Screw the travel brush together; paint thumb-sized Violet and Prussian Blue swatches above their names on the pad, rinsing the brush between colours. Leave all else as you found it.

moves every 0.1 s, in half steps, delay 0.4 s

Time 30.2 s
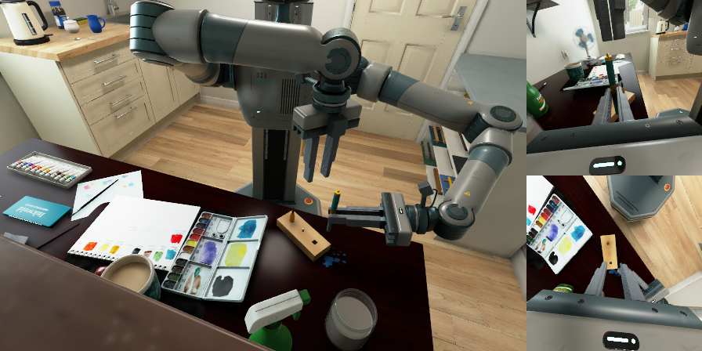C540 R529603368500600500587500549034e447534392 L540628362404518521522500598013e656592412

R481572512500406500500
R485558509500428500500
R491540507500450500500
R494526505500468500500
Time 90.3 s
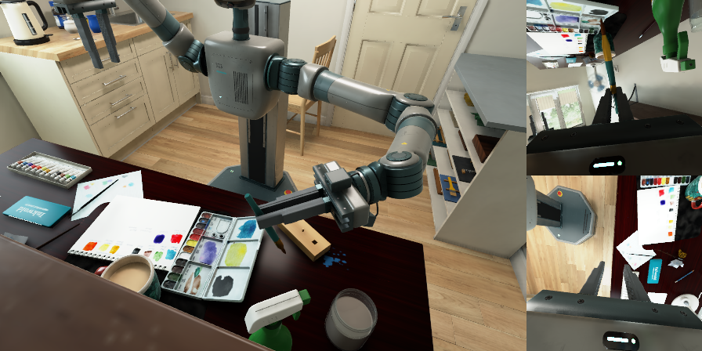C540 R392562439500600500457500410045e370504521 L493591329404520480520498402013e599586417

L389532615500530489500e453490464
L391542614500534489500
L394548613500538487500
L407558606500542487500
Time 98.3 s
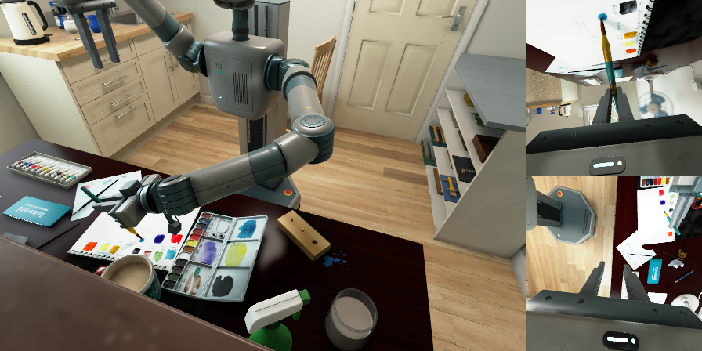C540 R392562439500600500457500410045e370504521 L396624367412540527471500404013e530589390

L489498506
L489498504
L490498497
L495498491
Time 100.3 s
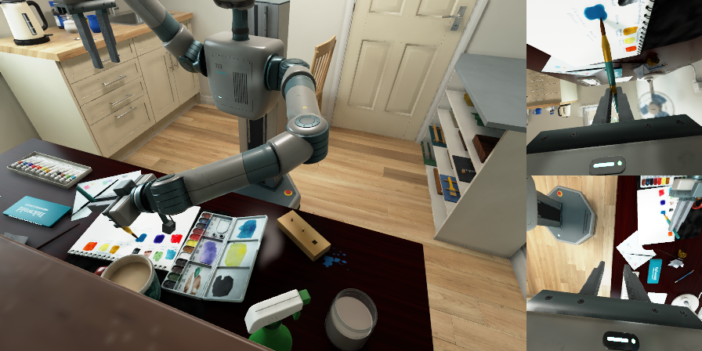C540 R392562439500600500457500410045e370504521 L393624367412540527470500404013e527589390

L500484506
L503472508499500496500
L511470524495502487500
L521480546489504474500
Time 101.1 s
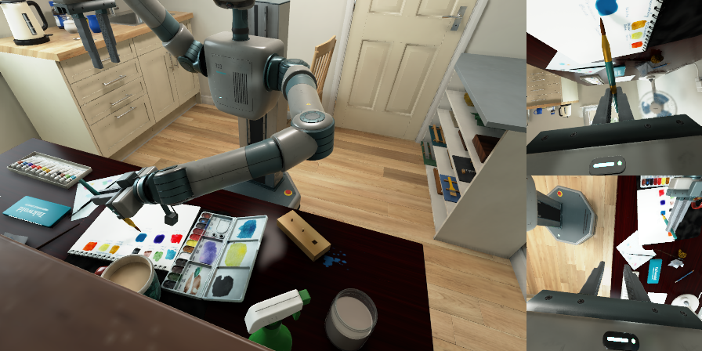C540 R392562439500600500457500410045e370504521 L394622371413542527470500405013e529585390

L570570611474508429500
L570572604475508430500
L563566592477508438500
L554558578481506447500
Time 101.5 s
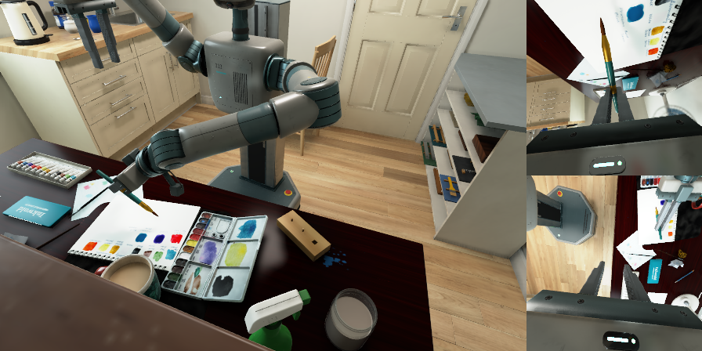C540 R392562439500600500457500410045e370504521 L401625385429566524467498406013e529563393

L540544558486506461500
L527530539490504474500
L516514522
L509506512
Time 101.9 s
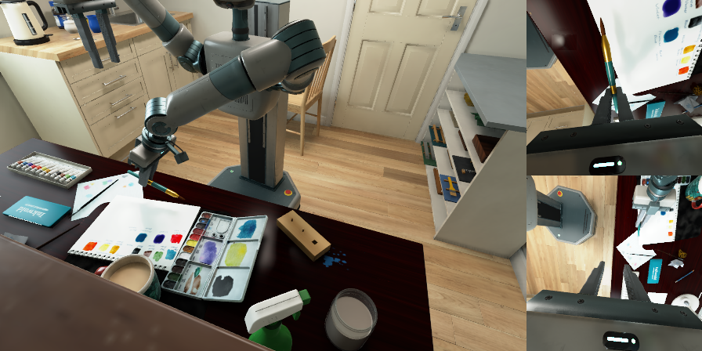C540 R392562439500600500457500410045e370504521 L412637403460590515462498407013e515540403

L504500505501500497500
hold
hold
hold
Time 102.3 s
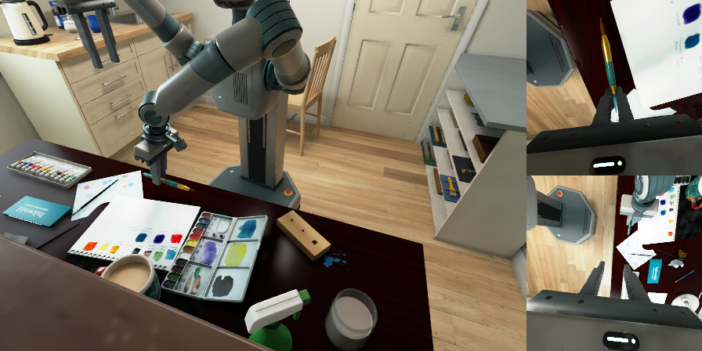C540 R392562439500600500457500410045e370504521 L417643410478597509460499408013e504532410

hold
hold
hold
L503498501
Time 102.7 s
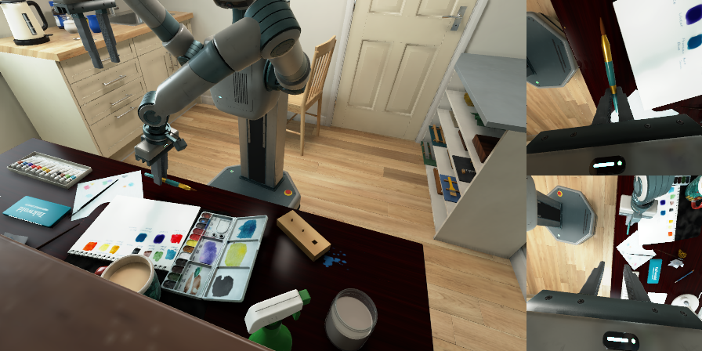C540 R392562439500600500457500410045e370504521 L417643411479597510460500408013e504532410

hold
hold
L503506501
L502514499
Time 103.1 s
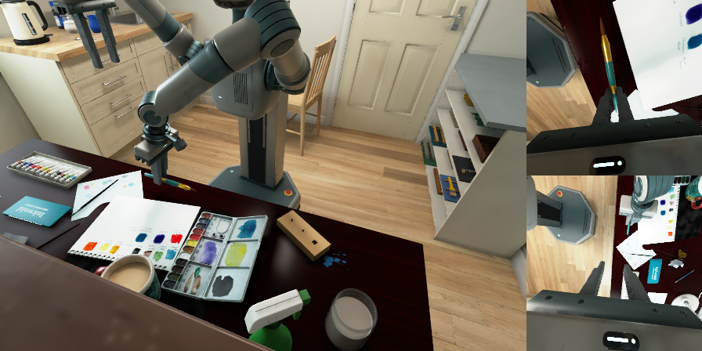C540 R392562439500600500457500410045e370504521 L417643411479597510460500408013e504532410

L502528499499500503500
L502536499
L503536501
L503530501
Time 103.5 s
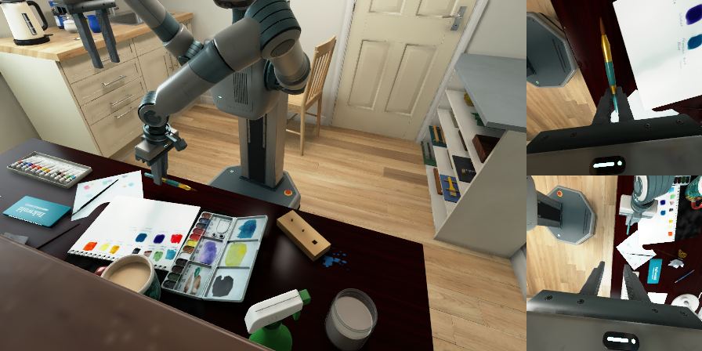C540 R392562439500600500457500410045e370504521 L417643411479597510460500408013e504532410

L503522501
L501514502
hold
L501502502
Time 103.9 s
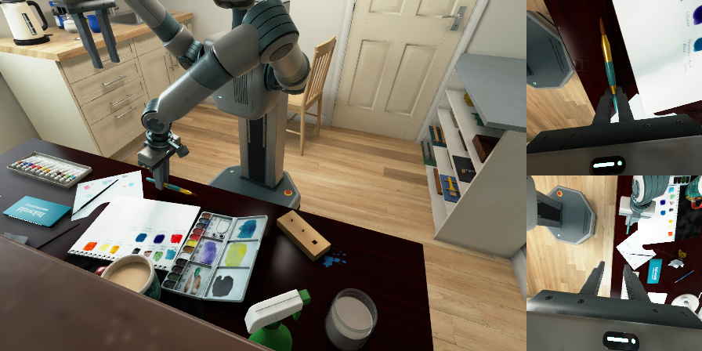C540 R392562439500600500457500410045e370504521 L418649410478597510460500408013e503535409

hold
hold
L503498501500500500523
hold
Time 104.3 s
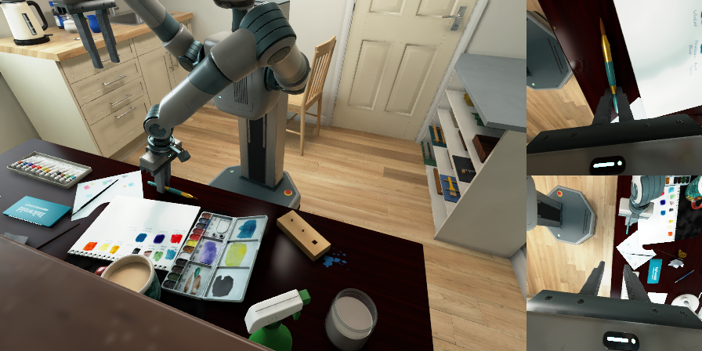C540 R392562439500600500457500410045e370504521 L418652410478597509460500408013e501536409

hold
L501498502
L501492502
L501482502
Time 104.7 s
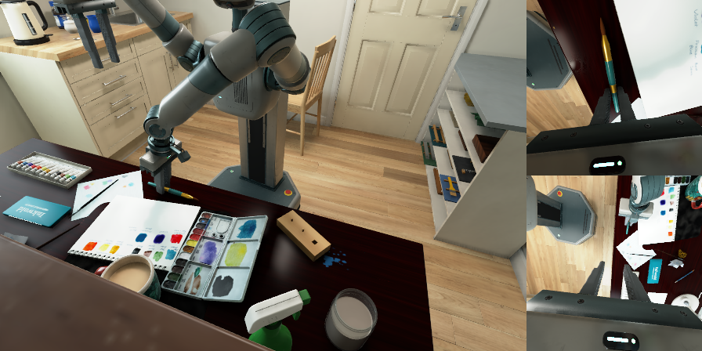C540 R392562439500600500457500410045e370504521 L418652410478597509460500408033e501536409

L501460502
L501436502
L501410502
L501388502
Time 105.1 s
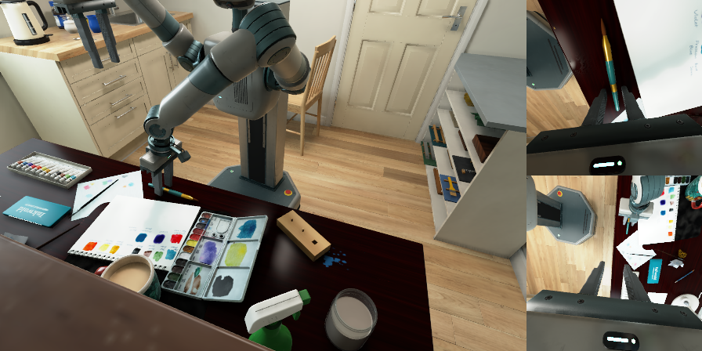C540 R392562439500600500457500410045e370504521 L418652410478597509460500408036e501536409

L501380502
L503384501
L503402501
L501430502
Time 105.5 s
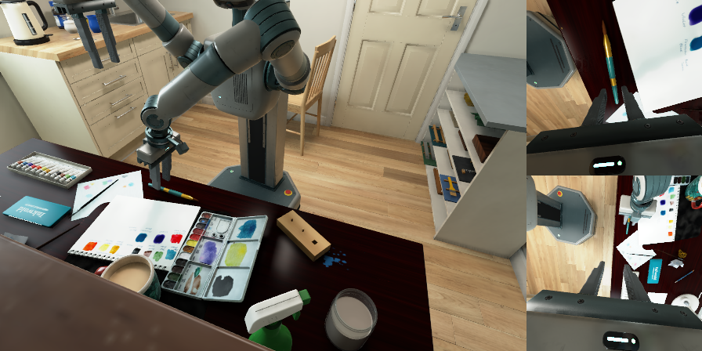C540 R392562439500600500457500410045e370504521 L418643410478597509460499408036e504532410

L501456502
L501478502
hold
hold
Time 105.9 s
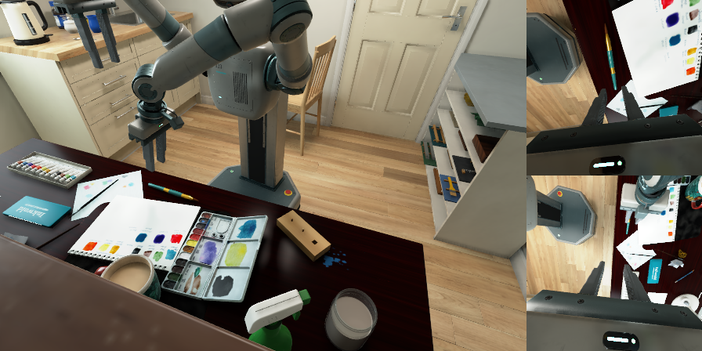C540 R392562439500600500457500410045e370504521 L418625410478597509460499408036e510525414

hold
hold
hold
hold
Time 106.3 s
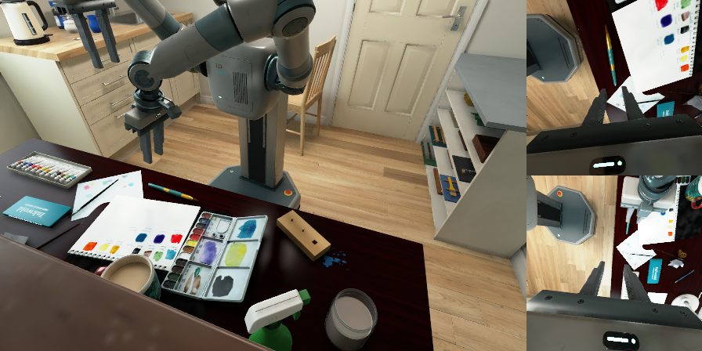C540 R392562439500600500457500410045e370504521 L418620410478597509460500408036e511523415

hold
hold
hold
hold
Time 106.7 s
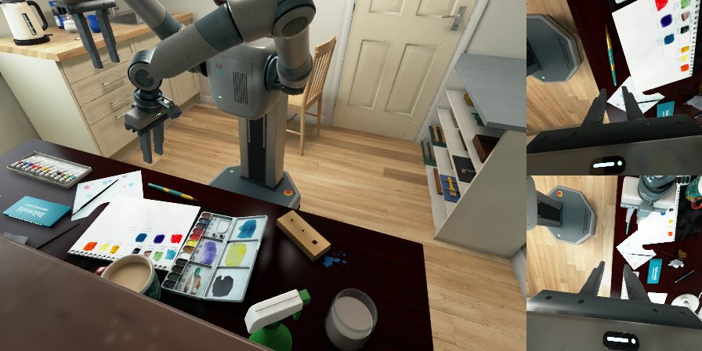C540 R392562439500600500457500410045e370504521 L418620411478597509460500408036e511523415

hold
hold
hold
hold
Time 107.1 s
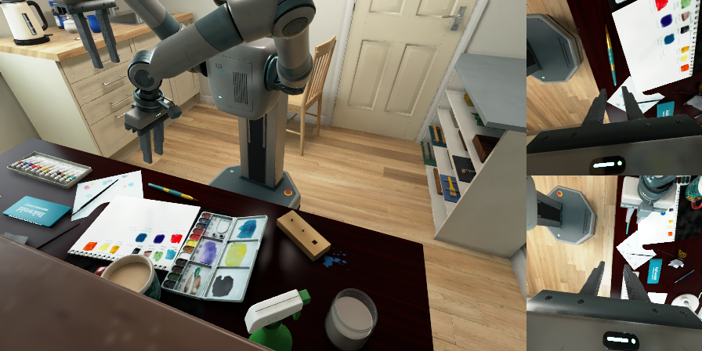C540 R392562439500600500457500410045e370504521 L418620411478597509460500408036e511523415

hold
hold
hold
hold
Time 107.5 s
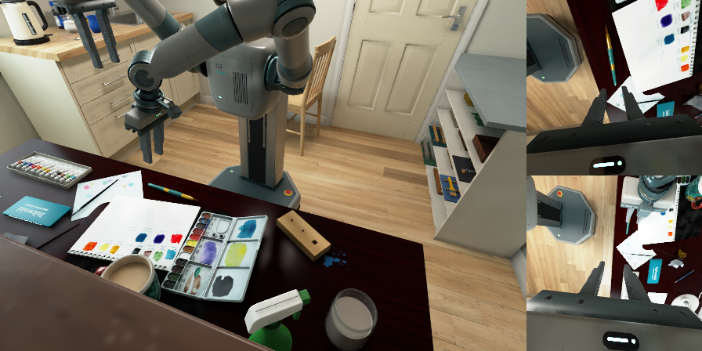C540 R392562439500600500457500410045e370504521 L418620411478597509460500408036e511523415

hold
hold
hold
hold
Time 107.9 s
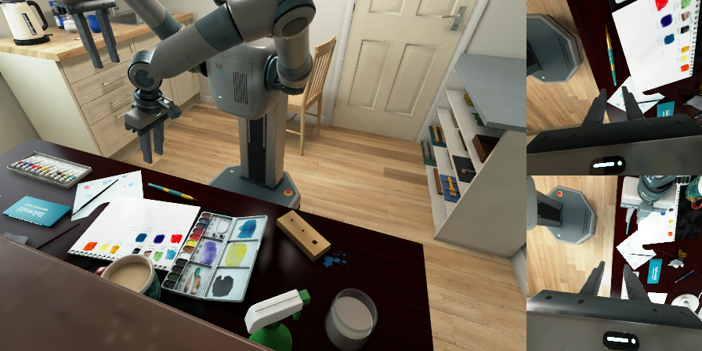C540 R392562439500600500457500410045e370504521 L418620411478597509460500408036e511523415

done
